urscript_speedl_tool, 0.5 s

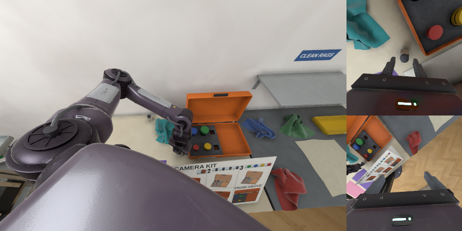R 462 196 24, 0 100 0, 85 0 -52, 110. L 34 656 221, 1 100 0, 84 0 -54, 49. Base. Head 32 54. Camera 733, 0 81 58, 100 0 0

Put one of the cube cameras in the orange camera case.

speedl(in_tool([0.000, 0.000, 0.000, 0.00, 0.00, 0.00]), a=5) # right
rq_move(0) # right
speedl(in_tool([0.000, 0.000, 0.066, 0.01, -0.01, 0.01]), a=5) # left
rq_move(142) # left
set_base([0.000, 0.000, 0.000])
set_head([0.00, 0.00])
